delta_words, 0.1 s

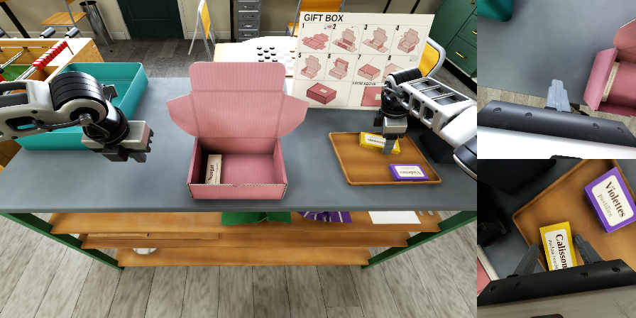R 461 482 454, 32 95 -1, -30 9 -95, 70. L -233 391 315, 0 97 26, 100 0 0, 0. Base. Head 0 52. Camera 1346, 0 78 62, 100 0 0

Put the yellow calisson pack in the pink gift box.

R down 3 tipaway 0 L right 0 tipaway 0 B500500500
